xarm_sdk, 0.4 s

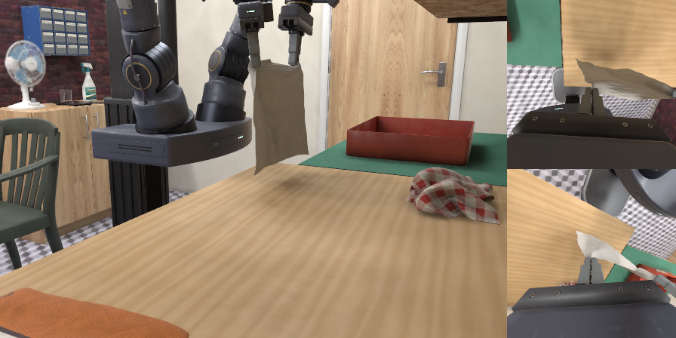R 387 -259 283, 0 25 -97, -47 85 22, 2. L 386 -43 285, 0 -18 -98, 0 -98 18, 2. Base. Camera 836 -1162 281, -44 87 -22, 89 45 0
right.set_servo_cartesian([386.5, -259.2, 282.9, 167.2, 6.7, -152.6])
right.set_gripper_position(13)
left.set_servo_cartesian([385.8, -43.5, 284.6, 169.5, 0.1, 0.2])
left.set_gripper_position(14)
base.move(0.0, 0.0, 0.0)

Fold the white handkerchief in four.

right.set_servo_cartesian([386.5, -255.8, 283.2, 167.4, 6.6, -152.5])
right.set_gripper_position(0)
left.set_servo_cartesian([386.5, -46.1, 284.0, 169.9, 0.1, 0.3])
left.set_gripper_position(0)
base.move(0.0, -0.1, 0.0)
